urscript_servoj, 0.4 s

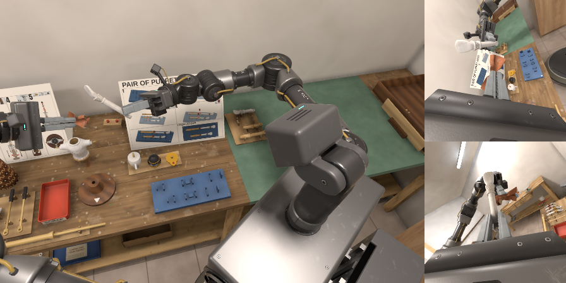R joints 84 34 -89 103 9 13 -57, 574 33 456, 15 98 16, 82 -3 -58, 14. L joints 113 33 -108 62 -37 75 9, 627 164 467, -18 -87 -45, -51 47 -72, 2. Torso joints 745. Base. Camera 49 292 1047, 38 -47 -80, -73 -68 5
servoj([1.4717, 0.5942, -1.5498, 1.7893, 0.1611, 0.2334, -1.0001]) # right
rq_move(223) # right
servoj([1.9742, 0.5718, -1.8877, 1.0885, -0.6477, 1.3097, 0.1634]) # left
rq_move(251) # left
set_torso([0.745])
set_base([0.000, 0.000, 0.0000])

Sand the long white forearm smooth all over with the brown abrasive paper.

rq_move(255) # right
servoj([2.0034, 0.4599, -2.1249, 1.4574, -0.7556, 0.7688, 0.0823]) # left
rq_move(255) # left
set_base([0.000, 0.000, -0.0002])
